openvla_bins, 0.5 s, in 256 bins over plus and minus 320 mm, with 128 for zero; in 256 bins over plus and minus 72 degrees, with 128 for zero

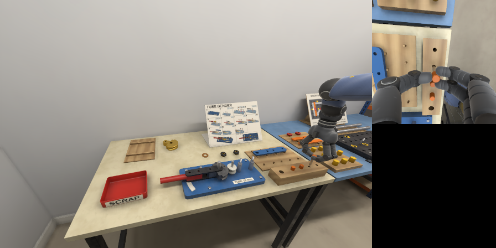R 650 171 712, 2 92 39, 20 38 -90, 5, tips 0 -15 158, 15 12 160, -15 13 160. Base. Camera 585, -1 -90 -44

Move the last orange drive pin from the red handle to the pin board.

127 131 130 128 128 128 0 128 128 128 128 128 128 128 128 128 128 128 128
